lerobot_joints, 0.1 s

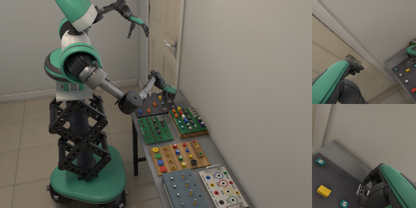R joints 51 25 -70 88 19 -68 63, 545 -41 44, 1 0 -100, 100 1 1, 12, tips 15 28 124, 15 65 125, 7 45 62, -10 42 57, -22 41 51. L joints 84 68 -50 134 74 -97 59, 400 201 390, 0 0 -100, -100 0 0, 96, tips 15 12 123, 21 -106 124, 4 -106 125, -13 -107 122, -28 -104 102. Torso joints 300. Base. Camera 30 -1479 1119, 23 77 -59, 96 -27 2
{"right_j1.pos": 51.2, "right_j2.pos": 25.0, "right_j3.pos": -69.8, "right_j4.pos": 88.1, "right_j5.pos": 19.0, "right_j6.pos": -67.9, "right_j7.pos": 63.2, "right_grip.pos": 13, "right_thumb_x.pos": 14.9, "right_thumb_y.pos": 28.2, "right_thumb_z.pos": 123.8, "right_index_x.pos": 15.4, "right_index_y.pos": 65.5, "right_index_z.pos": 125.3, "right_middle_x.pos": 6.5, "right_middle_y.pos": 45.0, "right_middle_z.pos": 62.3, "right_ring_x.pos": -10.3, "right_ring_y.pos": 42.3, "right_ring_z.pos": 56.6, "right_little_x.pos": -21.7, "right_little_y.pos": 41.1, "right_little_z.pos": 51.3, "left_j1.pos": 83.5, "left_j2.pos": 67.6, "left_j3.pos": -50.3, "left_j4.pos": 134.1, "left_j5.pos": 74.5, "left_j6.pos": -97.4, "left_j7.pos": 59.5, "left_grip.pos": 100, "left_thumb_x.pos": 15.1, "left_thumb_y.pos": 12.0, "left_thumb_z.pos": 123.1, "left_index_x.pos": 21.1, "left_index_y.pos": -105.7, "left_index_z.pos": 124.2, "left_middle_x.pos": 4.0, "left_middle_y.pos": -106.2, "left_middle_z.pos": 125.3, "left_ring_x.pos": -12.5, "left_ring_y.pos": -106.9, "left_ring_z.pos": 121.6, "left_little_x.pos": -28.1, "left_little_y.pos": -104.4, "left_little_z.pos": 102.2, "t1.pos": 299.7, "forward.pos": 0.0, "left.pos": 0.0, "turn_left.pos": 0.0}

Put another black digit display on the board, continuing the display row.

{"right_j1.pos": 49.0, "right_j2.pos": 33.7, "right_j3.pos": -68.3, "right_j4.pos": 97.9, "right_j5.pos": 20.5, "right_j6.pos": -69.1, "right_j7.pos": 63.1, "right_grip.pos": 0, "right_thumb_x.pos": 16.0, "right_thumb_y.pos": 37.7, "right_thumb_z.pos": 121.6, "right_index_x.pos": 16.7, "right_index_y.pos": 55.9, "right_index_z.pos": 123.0, "right_middle_x.pos": 6.5, "right_middle_y.pos": 44.5, "right_middle_z.pos": 63.0, "right_ring_x.pos": -10.0, "right_ring_y.pos": 42.1, "right_ring_z.pos": 56.6, "right_little_x.pos": -21.0, "right_little_y.pos": 40.3, "right_little_z.pos": 52.0, "left_j1.pos": 83.5, "left_j2.pos": 67.6, "left_j3.pos": -50.3, "left_j4.pos": 134.1, "left_j5.pos": 74.4, "left_j6.pos": -97.4, "left_j7.pos": 59.5, "left_grip.pos": 100, "left_thumb_x.pos": 15.1, "left_thumb_y.pos": 12.0, "left_thumb_z.pos": 123.1, "left_index_x.pos": 21.1, "left_index_y.pos": -105.7, "left_index_z.pos": 124.2, "left_middle_x.pos": 4.0, "left_middle_y.pos": -106.2, "left_middle_z.pos": 125.3, "left_ring_x.pos": -12.5, "left_ring_y.pos": -106.9, "left_ring_z.pos": 121.6, "left_little_x.pos": -28.1, "left_little_y.pos": -104.4, "left_little_z.pos": 102.2, "t1.pos": 300.0, "forward.pos": -0.1, "left.pos": -0.2, "turn_left.pos": 0.0}
